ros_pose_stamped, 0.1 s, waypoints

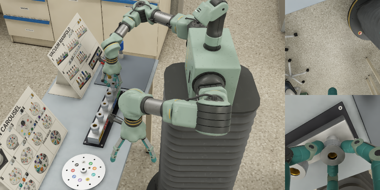R 449 -248 943, 0 0 -100, -95 -32 0, 30, tips 0 -23 145, 20 11 146, -20 12 146. L 326 358 1162, 0 0 -100, 0 -100 0, 142, tips 0 82 147, 71 -41 147, -71 -41 147. Base. Camera 298 1178 2190, 0 -73 -68, -100 -1 1
right_pose: {position: {x: 0.4488, y: -0.2480, z: 0.9427}, orientation: {x: 0.811, y: -0.585, z: -0.001, w: 0.001}}
right_gripper: {position: 0.0299}
right_thumb: {thumb_x: 0.0000, thumb_y: -0.0230, thumb_z: 0.1453}
right_index: {index_x: 0.0199, index_y: 0.0112, index_z: 0.1456}
right_middle: {middle_x: -0.0197, middle_y: 0.0119, middle_z: 0.1457}
left_pose: {position: {x: 0.3261, y: 0.3585, z: 1.1623}, orientation: {x: 1.000, y: 0.001, z: 0.000, w: 0.001}}
left_gripper: {position: 0.1421}
left_thumb: {thumb_x: 0.0000, thumb_y: 0.0820, thumb_z: 0.1466}
left_index: {index_x: 0.0711, index_y: -0.0411, index_z: 0.1465}
left_middle: {middle_x: -0.0711, middle_y: -0.0410, middle_z: 0.1465}
base: {forward: 0.0000, left: 0.0000, turn_left: 0.000}

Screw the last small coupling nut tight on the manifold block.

right_pose: {position: {x: 0.4493, y: -0.2477, z: 0.9441}, orientation: {x: 0.577, y: -0.817, z: 0.001, w: -0.002}}
right_gripper: {position: 0.0154}
right_thumb: {thumb_x: 0.0000, thumb_y: -0.0056, thumb_z: 0.1367}
right_index: {index_x: -0.0044, index_y: -0.0026, index_z: 0.1316}
right_middle: {middle_x: 0.0049, middle_y: -0.0040, middle_z: 0.1308}
left_pose: {position: {x: 0.3262, y: 0.3590, z: 1.1621}, orientation: {x: 1.000, y: 0.001, z: 0.000, w: 0.001}}
base: {forward: 0.0004, left: -0.0001, turn_left: 0.001}
